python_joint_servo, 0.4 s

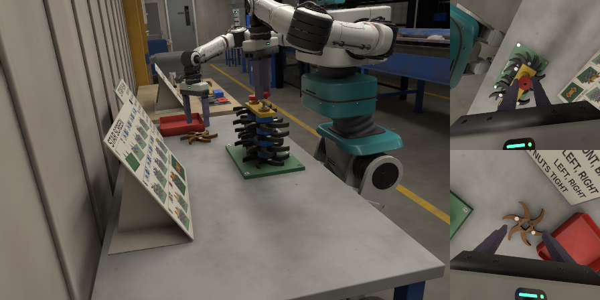R joints 92 45 -103 86 -87 79 5, 521 -269 875, 0 0 -100, 58 -81 0, 97. L joints 100 32 -77 119 -74 102 39, 341 99 1041, 0 0 -100, 77 64 0, 34. Torso joints 359. Base. Camera 657 1160 1272, -16 -92 -35, -98 20 -8
right.servo_j([1.614, 0.781, -1.792, 1.496, -1.525, 1.386, 0.084])
right.gripper.move(0.097)
left.servo_j([1.741, 0.565, -1.345, 2.073, -1.284, 1.775, 0.682])
left.gripper.move(0.034)
torso.move(0.359)
base.move(0.000, 0.000, 0.000)

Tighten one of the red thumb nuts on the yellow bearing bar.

right.servo_j([1.615, 0.781, -1.792, 1.497, -1.525, 1.387, 0.087])
left.servo_j([1.729, 0.570, -1.342, 2.081, -1.293, 1.773, 0.631])
left.gripper.move(0.000)
